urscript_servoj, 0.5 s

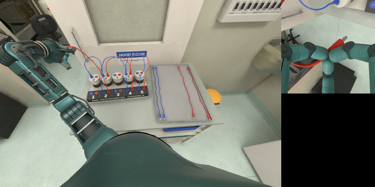R joints -43 60 84 -53 -89 -129, 624 323 1215, 56 8 -83, -75 49 -45, 3, tips 0 -9 137, 9 5 131, -9 5 137. Torso joints 686. Base. Head -8 54. Camera 102 -10 1570, 58 -8 -81, -14 -99 0
servoj([-0.7491, 1.0542, 1.4640, -0.9250, -1.5604, -2.2601])
rq_move(249)
set_thumb([0.000, -0.009, 0.137])
set_index([0.009, 0.005, 0.131])
set_middle([-0.009, 0.005, 0.137])
set_torso([0.686])
set_base([0.000, 0.000, 0.0000])
set_head([-0.1439, 0.9496])

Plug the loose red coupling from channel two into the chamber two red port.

servoj([-0.6052, 0.9303, 1.2896, -0.9656, -1.2498, -1.8267])
rq_move(255)
set_thumb([0.000, 0.001, 0.131])
set_index([0.007, 0.004, 0.130])
set_middle([0.004, -0.002, 0.127])
set_base([0.000, 0.000, -0.0001])
